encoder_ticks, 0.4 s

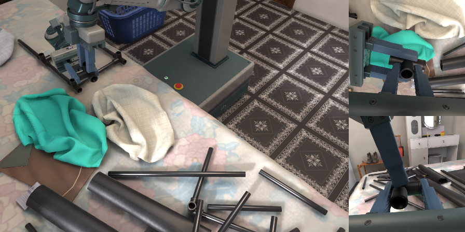R joints 36 -16 35 85 -67 70, 683 157 231, 19 98 0, 98 -19 0, 43. L joints 30 -10 84 -10 -102 1, 672 157 260, 20 0 -98, 0 100 0, 23. Torso joints 674. Camera 914 725 744, -45 -44 -78, -70 71 0
2452,1871,2445,3012,1285,2846,43,2393,1931,3004,1935,882,2058,23,674

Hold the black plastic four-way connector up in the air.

2453,1871,2445,3012,1285,2847,33,2393,1931,3005,1935,881,2058,42,674
